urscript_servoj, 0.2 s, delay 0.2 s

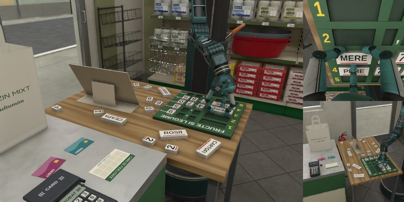R joints -45 22 69 20 -55 147, 403 368 30, 1 0 -100, -32 -95 0, 53, tips 0 -34 152, 30 17 153, -31 18 153. Torso joints 811. Base. Camera 1302 751 500, -69 -59 -42, -65 76 0
servoj([-0.7882, 0.3857, 1.1969, 0.3502, -0.9614, 2.5698])
rq_move(163)
set_thumb([0.000, -0.034, 0.152])
set_index([0.030, 0.017, 0.153])
set_middle([-0.031, 0.018, 0.153])
set_torso([0.811])
set_base([0.000, 0.000, 0.0000])

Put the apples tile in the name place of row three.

servoj([-0.7876, 0.3883, 1.1904, 0.3518, -0.9578, 2.5676])
rq_move(164)
set_middle([-0.032, 0.018, 0.153])
set_base([0.000, 0.000, 0.0003])
